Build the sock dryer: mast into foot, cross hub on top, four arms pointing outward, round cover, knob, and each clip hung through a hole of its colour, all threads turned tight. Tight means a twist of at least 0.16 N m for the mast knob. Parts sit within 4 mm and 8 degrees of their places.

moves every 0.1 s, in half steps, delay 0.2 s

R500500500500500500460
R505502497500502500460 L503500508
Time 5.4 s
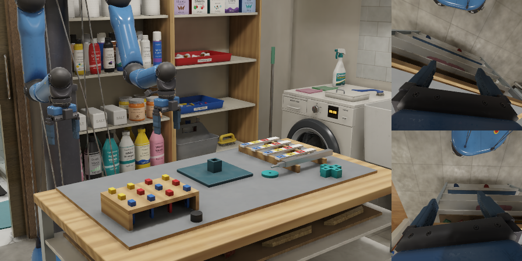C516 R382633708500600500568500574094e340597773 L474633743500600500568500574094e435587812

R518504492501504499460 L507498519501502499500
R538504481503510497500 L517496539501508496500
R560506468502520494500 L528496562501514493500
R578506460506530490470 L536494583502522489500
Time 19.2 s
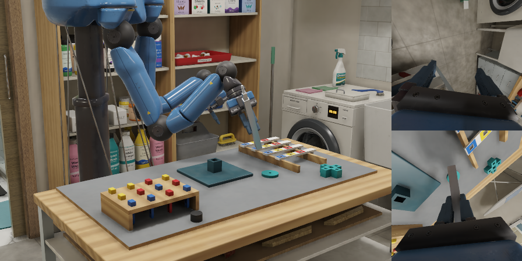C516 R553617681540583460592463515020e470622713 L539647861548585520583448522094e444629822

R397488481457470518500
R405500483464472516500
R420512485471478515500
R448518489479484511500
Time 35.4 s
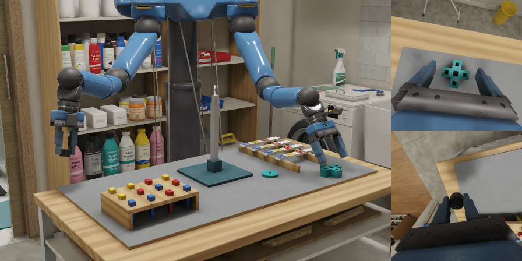C516 R402623635493597475583520553033e429580725 L619639671532582453417500444094e576597774

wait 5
L499498501
hold
hold
L500498500
hold
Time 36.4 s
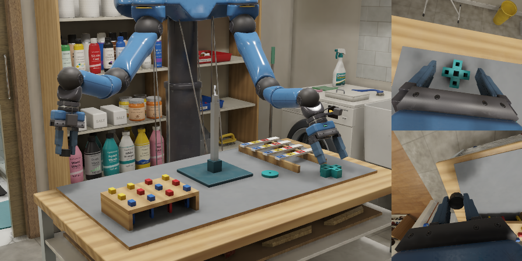C516 R402623635493597475583520553033e429580725 L619640671532582453417500444094e576597774

L500500500
L499508501
L496518502
L496528502
L497532500
L499530501497500500500
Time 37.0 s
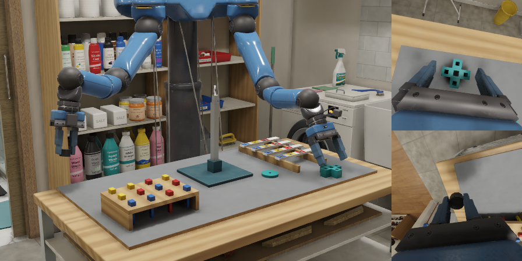C516 R402623635493597475583520553033e429580725 L619642671532582453417500444094e575597775

L499522501497500500470
L501514501500500500500
L500506500
hold
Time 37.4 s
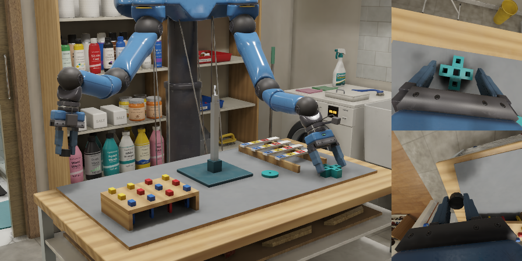C516 R402623635493597475583520553033e429580725 L619648671532582452417500444094e575598775

hold
hold
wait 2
L500490500
L500480500
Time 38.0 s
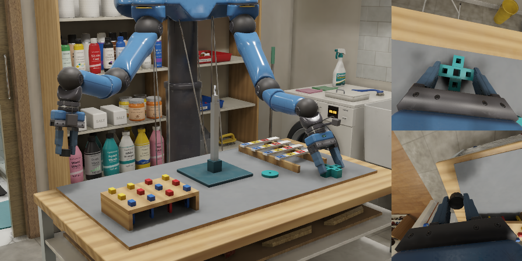C516 R402623635493597475583520553033e429580725 L619649671532582452417500444075e575598775

L500462500
L500450503
L501442501
L501444501
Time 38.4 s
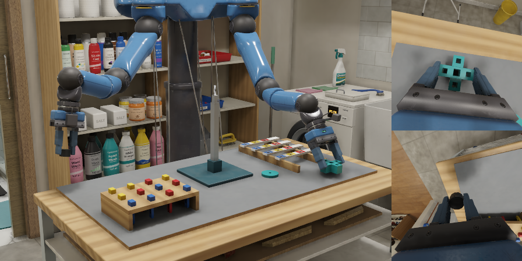C516 R402623635493597475583520553033e429580725 L618643671532582452417500444075e575598775

L500456500
L500472500
L500486500
hold
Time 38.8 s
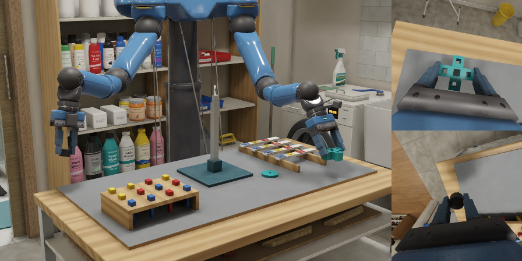C516 R402623635493597475583520553033e429580725 L619634671532582452417500444075e575597774

hold
R500496500 L500494500
R500486500e500488500 L500486500e500488500
R499472501e500474500 L500472500e500472500
R500460503e500462500 L499460501e500462500
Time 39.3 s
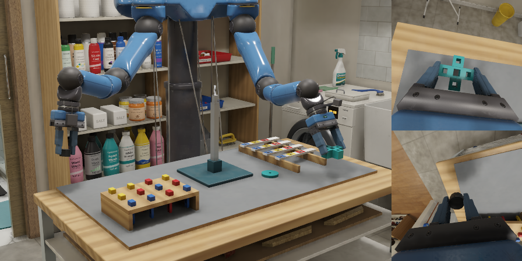C516 R402623635493597475583520553033e429580725 L619632671532582452417500444075e576596774

R500450503e500458500 L500450503e500458500
R500448503e499456499 L500448503e500458500
R500454500e500456500 L500452503e500458500
R500456500e500458500 L500456500e500458500
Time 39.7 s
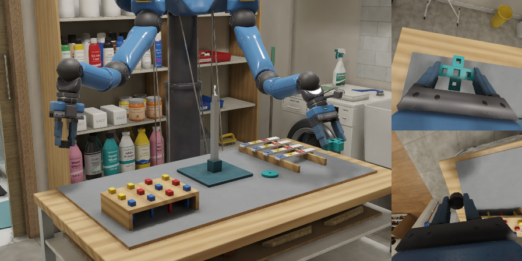C516 R402614635493597475583520553033e429572725 L619624671532582452417500444075e576589774

R500460500e500460500 L500462500e500460500
R500462500e500460500 L500462500e500460500
R499462501e500460500 L499462501e500460500
R500458503e500460500 L499458501e500460500
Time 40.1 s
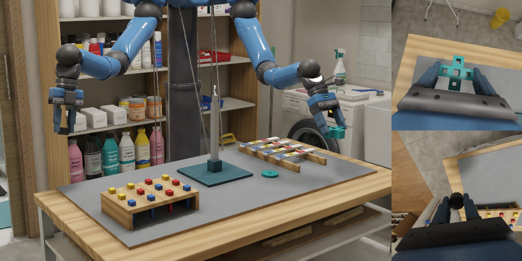C516 R402604635493597475583520553033e429563725 L619614671532582452417500444075e576580774

R500458503e500460500 L500458503e500460500
R500458500e500458500 L501456501e500458500
R500458500e500458500 L500458500e500458500
R500462500e500460500 L500464500e500460500
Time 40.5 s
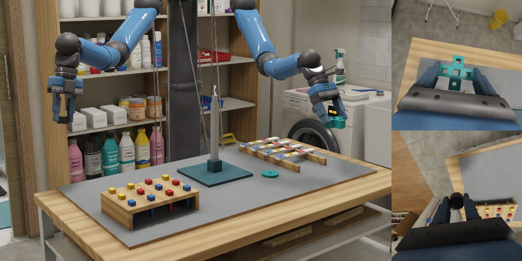C516 R402595635493597475583520553033e429554725 L619605671532582452417500444075e576571774

R500474500e501466501 L499474501e499464501
hold
R500498503 L500496500
hold
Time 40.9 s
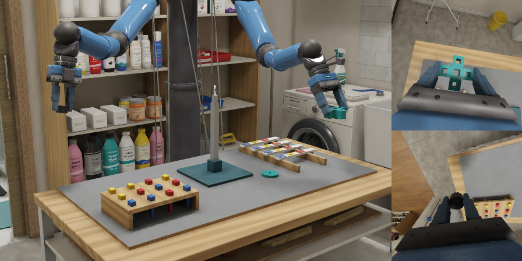C516 R402588635493597475583520553033e429545725 L619597671532582452417500444075e576562774

hold
hold
L489494504
L474490509
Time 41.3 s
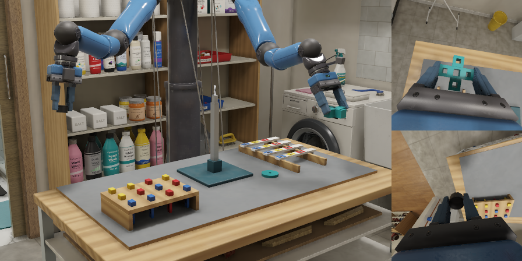C516 R402588635493597475583520553033e429545725 L619597671532582452417500444075e575562774

L450484512
L429480514
L412474518
L405472520
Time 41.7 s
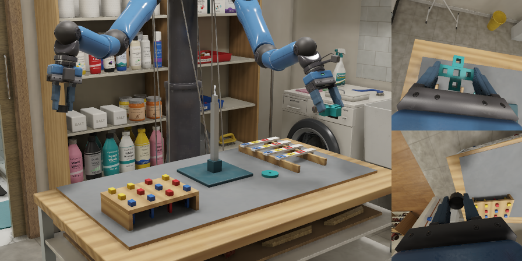C516 R402588635493597475583520553033e429545725 L613596672532582452417500444075e572564776

L402472520500498500500
R500498500 L402472520
L401472522
L401472522
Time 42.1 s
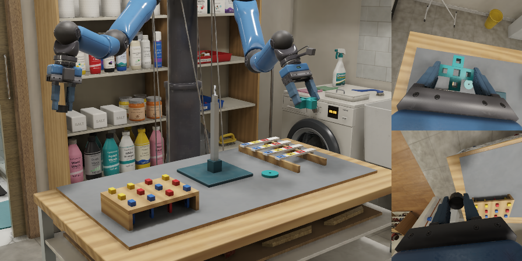C516 R402588635493597475583520553033e429545725 L593590676532582452417500444075e563570779

L402472520501498501500
L402472520
L401472522
L402474523
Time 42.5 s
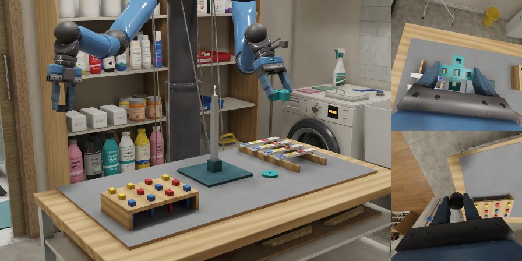C516 R402588635493597475583520553033e429545725 L571584681533582453418500443075e553572780

L402474520500498500500
L402472517
L402470517
L405470514
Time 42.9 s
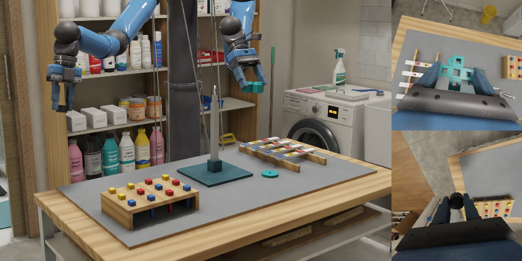C516 R402588635493597475583520553033e429545725 L552579685533582453418500443075e543571781

L411470507
L422472503500500500500
L445480502
L467486498
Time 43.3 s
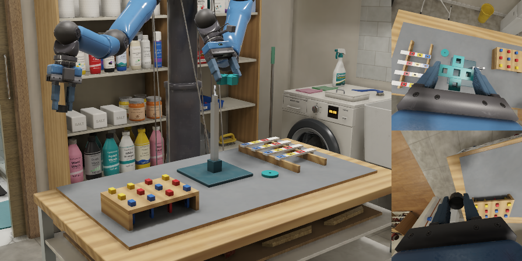C516 R402588635493597475583520553033e429545725 L531573688533582453418500442075e532567779

L486492498
hold
hold
hold
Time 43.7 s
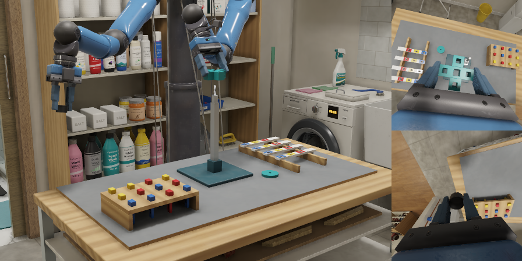C516 R401588635493597475583520553033e429545725 L520569688533582453419500442075e527563778

hold
hold
hold
L501500490
L501502477
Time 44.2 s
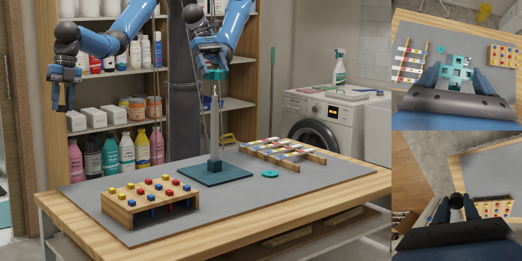C516 R402588635493597475583520553033e429545725 L520569688533582453418500442075e527563778

L500502460
L498502448
L497504446
L497508455
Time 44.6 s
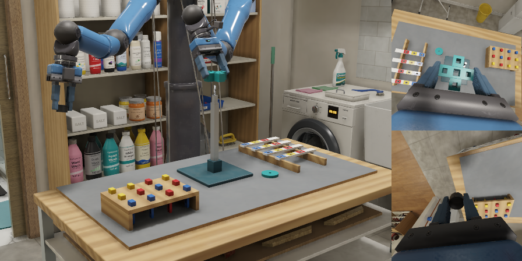C516 R402588635493597475583520553033e429545725 L520569682533582453419500442075e527560775

L498520472
L501532487
L501532499
L500526503
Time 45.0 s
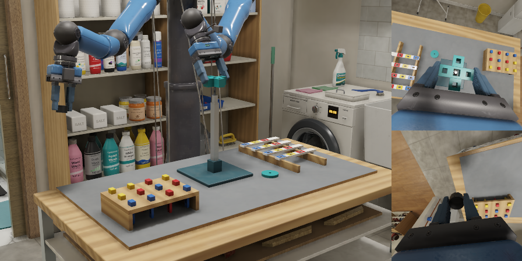C516 R402588635493597475583520553033e429545725 L519573673533582453419500442075e526554770

L499518501
L499514501
L500512500
L500510500
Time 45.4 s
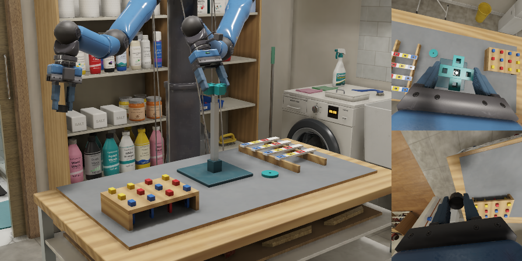C516 R402588635493597475583520553033e429545725 L519579673533582453419500442075e527556771

L501506501
hold
hold
hold
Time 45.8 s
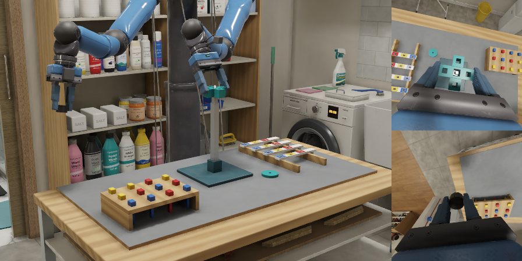C516 R402588635493597475583520553033e429545725 L520581673533582453418500442075e527556771

L499508501
L499520501
L500524500
L500520500500500500519
L501512501
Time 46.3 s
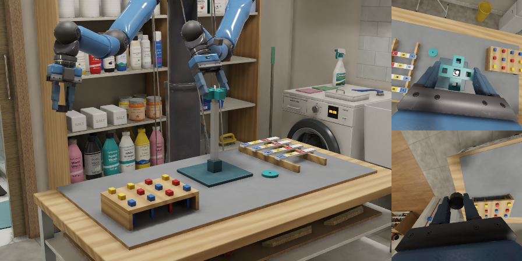C516 R402588635493597475583520553033e429545725 L519582673533582453418500442075e527557772

hold
hold
hold
hold
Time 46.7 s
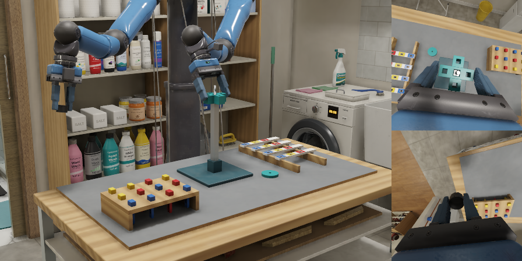C516 R402588635493597475583520553033e429545725 L520586673533582453419500442091e528558772

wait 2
L500486500
L500470503500498500460
L501454514497496500460
L502446531496492502460
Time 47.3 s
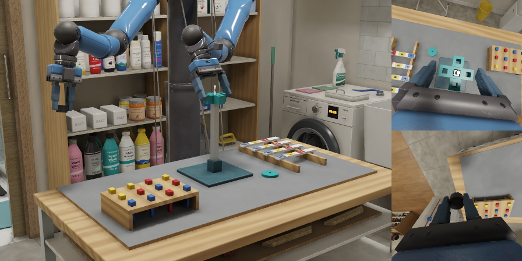C516 R402588635493597475583520553033e429545725 L520585673533582453418500442094e528558772

L509454562492484503500
L518472588488476505467
L531502597486468507500
L547528595488462508500
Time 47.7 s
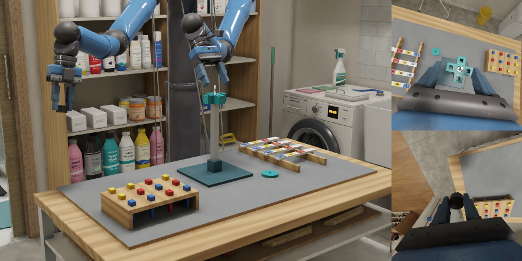C516 R402588635493597475583520553033e429545725 L520575680535581452423496437067e527561775

L560552580489458509500
L568568565494456510500
L571576552496454510500
L572580542499454510500
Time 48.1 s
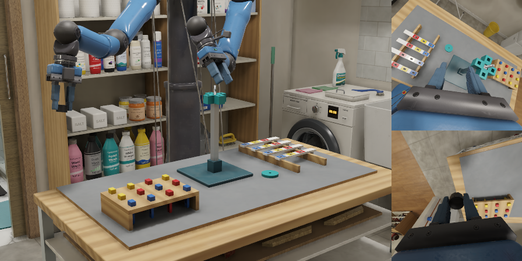C516 R402588636493597475583520553033e429545725 L530579700542578455442485420049e532575789

L573582538502456510500
L572582537502458510500
L571582534505458510500
L571582534506458511500
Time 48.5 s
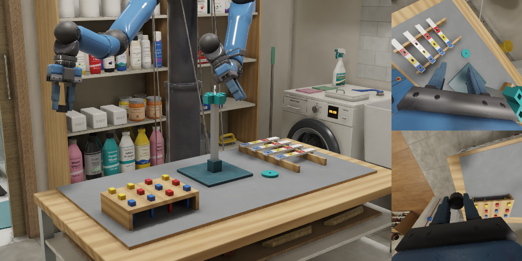C516 R402588635493597475583520553033e429545725 L545597709549582470474480405049e539582796

L570582538506456511500
L568580541508456509500
L567576548510456509500
L564570554510456509500
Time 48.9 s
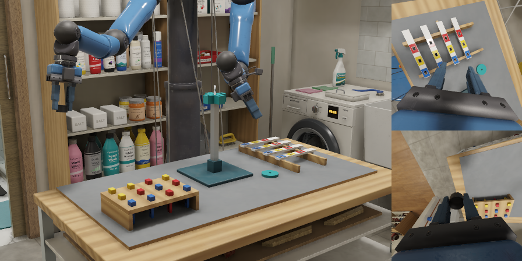C516 R402588635493597475583520553033e429545725 L561615717549586489508483402049e546584799

L557562559510460509500
L549552559510464509500
L536540556507470507500
L524528545506478505500
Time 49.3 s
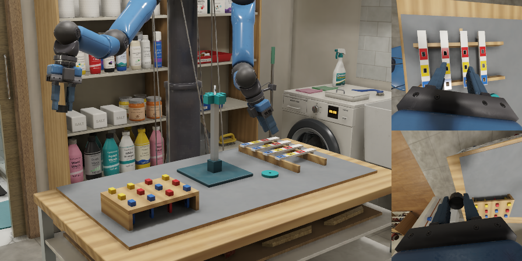C516 R402588635493597475583520553033e429545725 L575631729543590511540493409049e553586801

L515518532504484504500
L507510519503490503500
L501504508
L500500503500498500500
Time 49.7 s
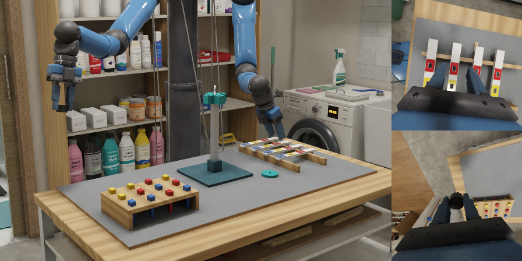C516 R402588635493597475583520553033e429545725 L581637738536591523555499417049e556587804

hold
hold
hold
L500506500
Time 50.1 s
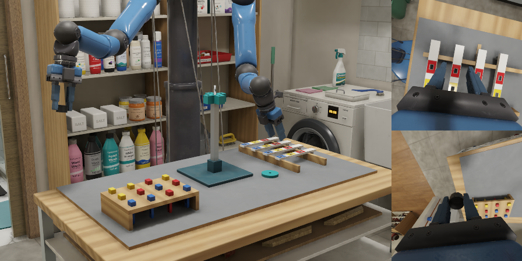C516 R402588635493597475583520553033e429545725 L581639740534591525558500419049e556587805

L499516499
L499524499
L499528499
L500524500
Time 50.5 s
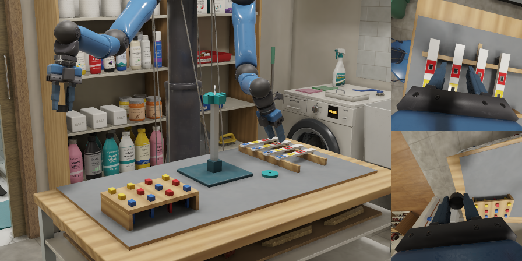C516 R402588635493597475583520553033e429545725 L581640740534591525558500419049e556587805

L500518500500500500464
L500512500
hold
hold
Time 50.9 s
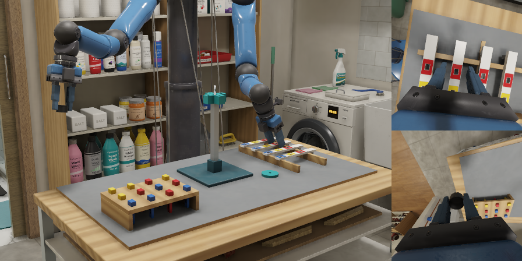C516 R402588635493597475583520553033e429545725 L581646739534591525558500419049e556587804

hold
hold
L500500500
hold
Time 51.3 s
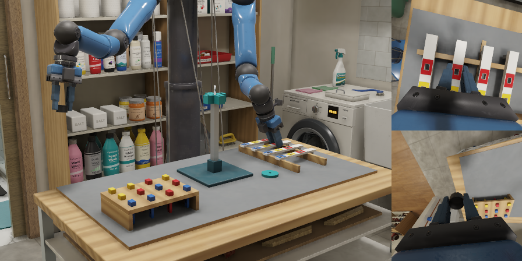C516 R402588635493597475583520553033e429545725 L581646739534591525558500419024e556587804

hold
L500488500
L500472500
L500456500500504500500
L498446496499508499500
L492448479494522495500
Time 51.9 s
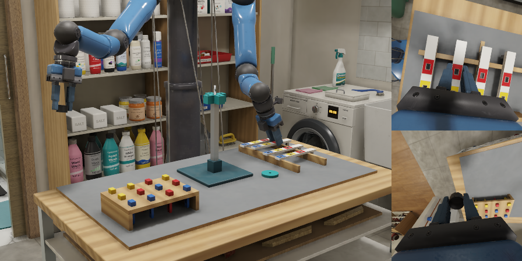C516 R402588635493597475583520553033e429545725 L581643739534591525558500419023e556587804

L485450463490536491500
L474444451485544487500
L461434441481550483500
L452426439481550483500
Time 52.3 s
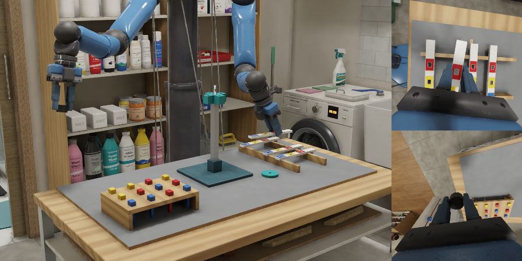C516 R402588635493597475583520553033e429545725 L580632735541590514544494410023e554588806

L447420442481546483500
L443418447483542483500
L440418450486540482500
L438420453488536484500
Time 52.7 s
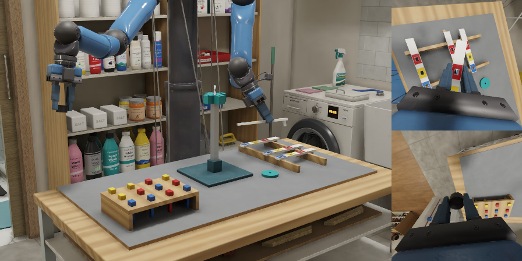C516 R402588635493597475583520553033e429545725 L570616722552584484508477403023e549588807

L434422457492534485500
L428424458496534486500
L425426458501532487500
L423430461504532490500
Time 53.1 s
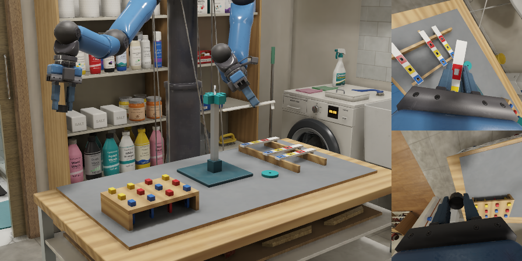C516 R402588635493597475583520553033e429545725 L556599711554575462477470407023e544586804

L420434464508532491500
L414440464514532493500
L411446464520534496500
L406458465527536500500
